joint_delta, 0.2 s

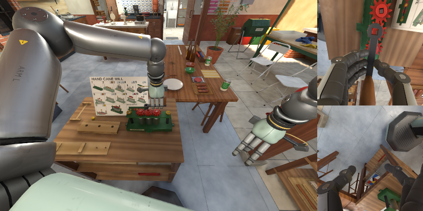R joints 133 62 -125 128 -81 16 7, 414 -319 232, 1 0 -100, -81 59 -1, 61, tips 0 -40 145, 23 103 129, 0 38 147, -23 102 129. L joints 119 23 -116 98 -71 22 -2, 550 119 236, 4 0 -100, 96 26 4, 10, tips 0 16 145, 23 -11 146, 0 -12 146, -23 -13 146. Torso joints 744. Base. Camera 133 17 671, 68 15 -72, 22 -98 0

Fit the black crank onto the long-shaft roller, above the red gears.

R500500500501500500501499t500500500i500500500m500500500r500500500 L491481493475499485504490t500479490i500514493m500513495r500511495 B500500500
